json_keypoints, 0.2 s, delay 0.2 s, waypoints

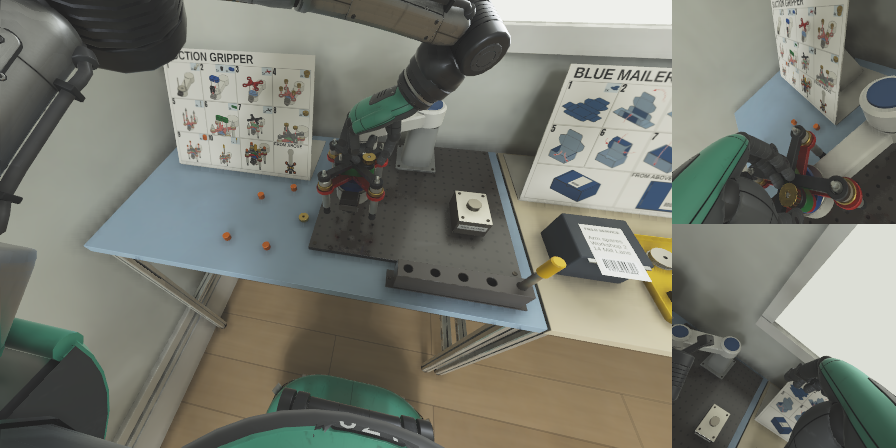R 477 -213 498, 0 -1 -100, 100 0 0, 96, tips 15 -12 123, 21 106 124, 4 106 125, -13 107 122, -28 104 102. L 518 35 189, 0 0 -100, -11 -99 0, 28, tips 15 -25 124, 24 -68 125, 6 -68 126, -10 -41 66, -22 -39 60. Base. Head 11 45. Camera 139 16 480, 59 14 -80, 19 -98 -3
{"right": {"points": [477.0, -212.1, 618.5, 419.3, -212.7, 498.3, 535.3, -212.7, 498.6], "thumb": [14.9, -12.0, 123.1], "index": [21.1, 105.6, 124.2], "middle": [3.9, 106.3, 125.3], "ring": [-12.5, 106.7, 121.6], "little": [-28.1, 104.4, 102.2]}, "left": {"points": [519.0, 34.7, 309.3, 515.7, 11.4, 189.2, 521.2, 59.2, 189.4], "thumb": [15.4, -25.1, 124.5], "index": [23.9, -68.1, 125.4], "middle": [5.9, -68.3, 125.7], "ring": [-9.7, -40.5, 65.7], "little": [-21.6, -38.9, 59.7]}, "base": [0.0, 0.0, 0.000], "head": [0.194, 0.784]}

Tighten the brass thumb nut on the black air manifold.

{"right": {"points": [477.7, -213.0, 618.1, 419.7, -213.0, 498.1, 535.7, -213.0, 498.1]}, "left": {"points": [519.7, 34.7, 309.3, 516.6, 18.8, 189.2, 521.3, 51.7, 189.3], "thumb": [15.4, -31.1, 124.5], "index": [23.9, -62.2, 125.4], "middle": [5.9, -61.3, 125.7], "little": [-21.0, -39.0, 58.9]}, "base": [0.4, -0.3, 0.000]}
